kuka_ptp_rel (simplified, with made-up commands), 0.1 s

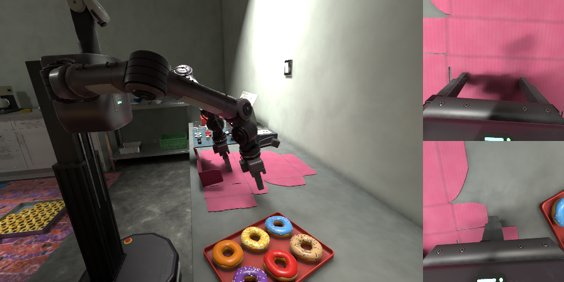R joints 93 29 -121 67 -52 3 -48, 647 -228 46, 26 0 -97, 1 -100 0, 0. L joints 92 8 -122 76 -55 -4 -20, 562 34 17, 25 0 -97, 1 -100 0, 110. Torso joints 732. Base. Camera 470 -850 431, 2 95 -31, 100 -4 -6

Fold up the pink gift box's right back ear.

R: PTP_REL {A1 -1.19, A2 -1.36, A3 -0.41, A4 -2.61, A5 1.09, A6 1.04, A7 -1.76}
R: GRIP(0.5)
L: PTP_REL {A1 -0.02, A2 -0.02, A3 -0.01, A4 -0.05, A5 0.02, A6 0.03, A7 -0.02}
L: GRIP(110.0)
